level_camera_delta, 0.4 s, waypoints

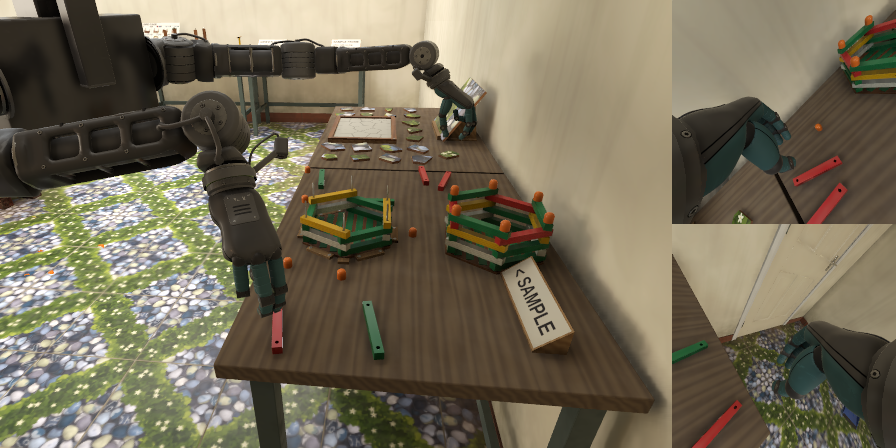R -96 336 426, 0 100 -2, 40 -1 -91, 28, tips 15 25 124, 24 68 125, 6 68 125, -10 40 66. L 322 329 1119, 0 100 0, -92 0 39, 28, tips 14 -25 125, 23 -68 125, 6 -68 125, -10 -40 66. Base. Camera 1280, 0 48 88, 100 1 0

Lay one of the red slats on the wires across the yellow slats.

R502529542500446500499t501501500i500500500m500500500r500500500 L500584489500501500500t500500500i500499500m500499500r500500499 B500500500
